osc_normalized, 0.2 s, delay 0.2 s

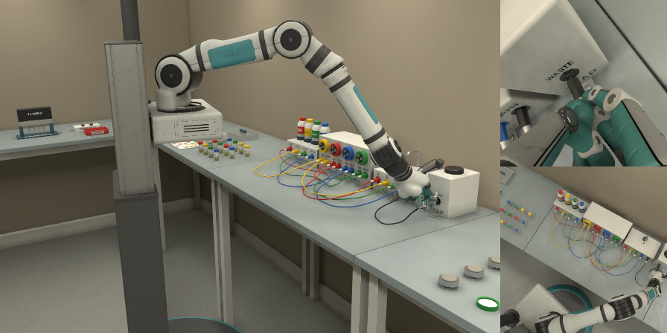R 758 -260 53, 69 14 -71, -70 -14 -70, 17, tips 0 29 96, 9 -1 147, -1 -7 133, 7 -11 112, -10 0 147. Base. Camera -125 -1477 578, 25 93 -27, 96 -27 -3

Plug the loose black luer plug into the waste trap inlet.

[0.015, 0.003, 0.001, 0.012, -0.087, 0.001, 0.77, 0.000, -0.002, -0.007, 0.000, 0.000, 0.000, 0.000, 0.000, 0.000, 0.000, 0.000, 0.000, 0.000, 0.000, 0.000, 0.000, 0.000, 0.000]
